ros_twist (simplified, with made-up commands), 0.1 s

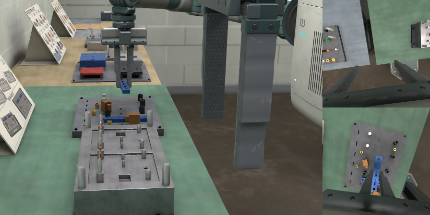R 511 -419 95, 1 0 -100, -100 -7 -1, 21. L 446 503 278, 0 0 -100, 0 -100 0, 128. Base. Camera 570 937 435, -12 -95 -29, -99 12 1

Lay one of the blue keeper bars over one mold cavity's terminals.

right_twist: {linear: {x: 0.030, y: 0.240, z: 0.048}, angular: {x: 0.00, y: 0.00, z: 0.00}}
right_gripper: {position: 0.000}
left_twist: {linear: {x: 0.000, y: 0.000, z: 0.000}, angular: {x: 0.00, y: 0.00, z: 0.00}}
left_gripper: {position: 0.128}
cmd_vel: {linear: {x: 0.000, y: 0.000}, angular: {z: 0.00}}
